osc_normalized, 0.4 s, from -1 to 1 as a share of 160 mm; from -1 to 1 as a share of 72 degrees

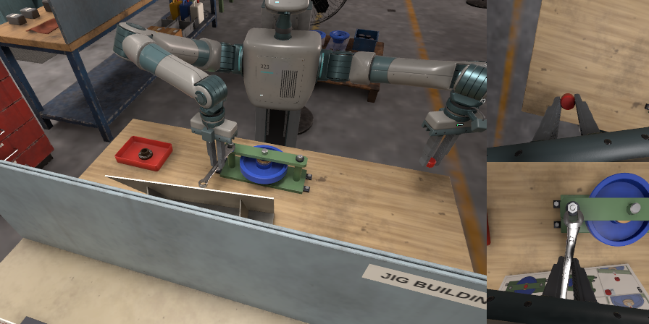R 583 -151 131, 0 0 -100, 26 97 0, 17. L 528 482 183, 0 0 -100, 28 -96 0, 29. Base. Camera 1251 54 813, -70 -13 -70, -17 99 -1

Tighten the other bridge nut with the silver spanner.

[-0.032, -0.057, -0.001, 0.002, 0.000, -0.068, 1.00, 0.000, 0.000, 0.000, 0.000, 0.000, 0.000, 0.70, 0.000, 0.000, 0.000]
